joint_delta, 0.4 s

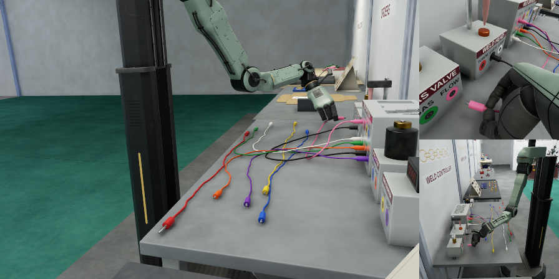R joints -48 28 70 -38 -99 133, 592 337 36, 41 17 -90, 15 -98 -12, 0, tips 22 44 129, 25 63 131, 8 54 76, -14 51 68. Torso joints 687. Base. Camera 410 -1217 364, -23 94 -25, 97 23 -5

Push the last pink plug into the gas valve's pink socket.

R501591346530461662500t501507497i501493496m500500500r500500500 B500500500
